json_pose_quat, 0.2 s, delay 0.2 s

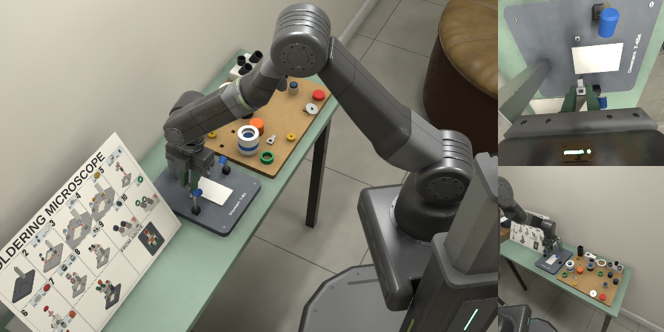R 248 541 57, -14 10 -98, -60 -80 0, 17. Base. Camera -688 505 1236, 63 -8 -77, -13 -99 -1
{"arm": {"position": [0.248, 0.541, 0.057], "rotation": [0.027, -0.945, 0.314, 0.084], "gripper": 0.017}, "base": [0.000, 0.000, 0.000]}

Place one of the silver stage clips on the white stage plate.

{"arm": {"position": [0.248, 0.541, 0.043], "rotation": [0.029, -0.945, 0.313, 0.084], "gripper": 0.007}}
